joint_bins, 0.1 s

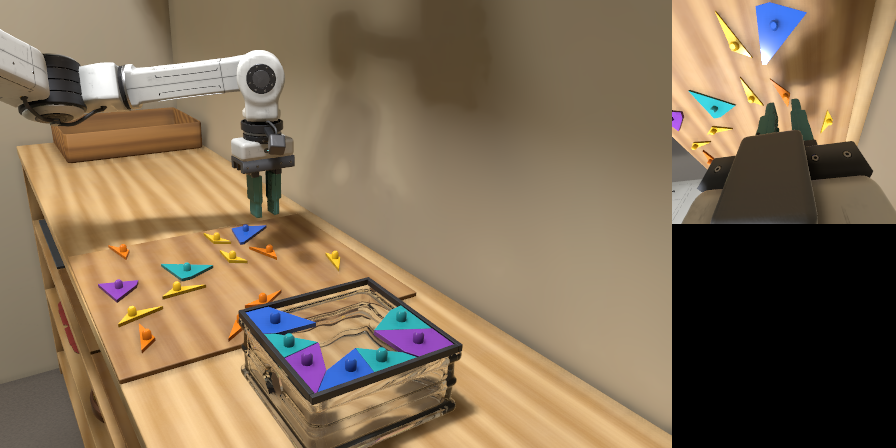R joints -60 65 81 87 -65 -97 -114, 823 118 92, 0 0 -100, 100 1 0, 22. Torso joints 442. Base. Camera 422 -757 440, 49 79 -37, 85 -52 2

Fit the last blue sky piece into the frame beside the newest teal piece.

122 127 128 119 129 133 138 59 129 128 128 128
